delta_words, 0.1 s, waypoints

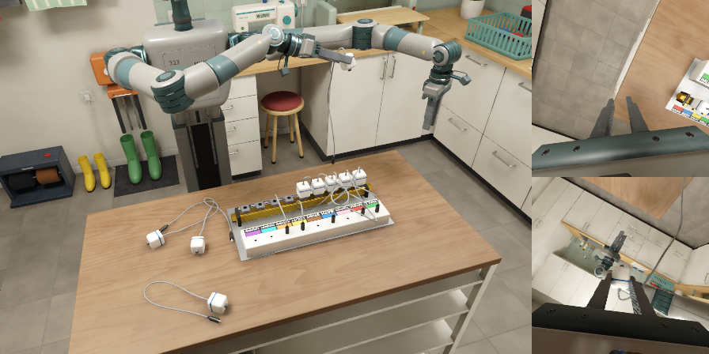R 230 486 1217, 92 35 15, -28 34 90, 39. L 552 740 1214, -1 100 0, -67 -1 -74, 28. Base. Camera 949, -3 62 79, 100 5 0

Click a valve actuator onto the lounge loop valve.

R right 40 down 5 near 35 tipaway 1 cw 1 close 10 L left 1 near 1 tipaway 0 B500500500
